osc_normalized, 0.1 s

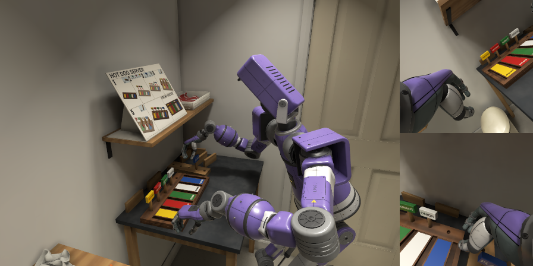R 459 -461 145, 18 29 -94, 88 -48 2, 27, tips 15 26 125, 21 68 126, 4 68 126, -13 68 122. L 505 147 142, 22 -13 -97, -84 48 -26, 25, tips 15 -27 124, 21 -67 125, 4 -67 126, -13 -67 122. Base. Camera 523 907 792, -9 -94 -34, -99 11 -2

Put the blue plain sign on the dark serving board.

[-0.063, -0.060, -0.007, 0.005, 0.003, -0.012, 0.44, 0.000, 0.000, 0.000, 0.000, 0.000, 0.000, 0.000, 0.000, 0.000, 0.000, 0.000, 0.000, 0.000, 0.000, 0.000, 0.000, 0.000, 0.000, 0.48, 0.000, 0.000, 0.000, 0.000, 0.000, 0.000, 0.000, 0.000, 0.000, 0.000, 0.000, 0.000, 0.000, 0.000, 0.000]
